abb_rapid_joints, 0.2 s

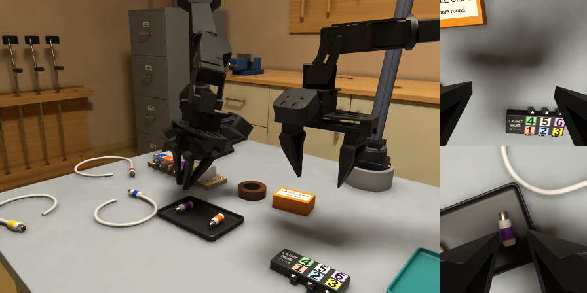R joints 47 10 112 -17 54 -105, 358 -222 60, 24 -9 -97, -31 -95 2, 23. L joints 64 34 61 -1 84 63, 289 6 109, 2 1 -100, 1 100 1, 66. Camera 787 218 315, -74 -61 -29, -64 77 0
T_ROB_R: MoveAbsJ [47.0,9.9,111.5,-17.1,54.3,-105.4], vmax, fine, tool0;
T_ROB_R: g_MoveTo 22.6;
T_ROB_L: MoveAbsJ [64.2,34.4,61.2,-1.3,84.3,63.5], vmax, fine, tool0;
T_ROB_L: g_MoveTo 66.0;

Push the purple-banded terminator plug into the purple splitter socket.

T_ROB_R: MoveAbsJ [46.4,10.2,112.2,-16.5,51.1,-113.2], vmax, fine, tool0;
